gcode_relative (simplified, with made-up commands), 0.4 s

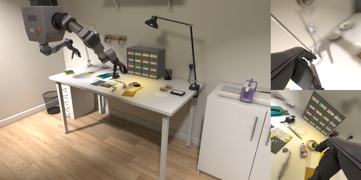R 350 -445 166, 0 0 -100, 100 0 0, 96, tips 15 -12 123, 26 105 124, 5 106 125, -16 106 122, -40 102 103. L 592 425 166, 0 0 -100, -100 0 0, 96, tips 15 12 123, 26 -105 124, 5 -106 125, -16 -106 122, -40 -102 103. Base. Camera -914 -1530 675, 75 54 -37, 58 -81 -1

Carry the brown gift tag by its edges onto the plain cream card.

T2 G91 G1 X0.0 Y0.0 Z0.0 A0.0 B0.0 C0.0 S86.2
T2 M100 (middle) 0.0 44.2 -15.0
T2 M100 (ring) 4.0 42.0 -6.0
T2 M100 (little) 5.0 24.0 7.0
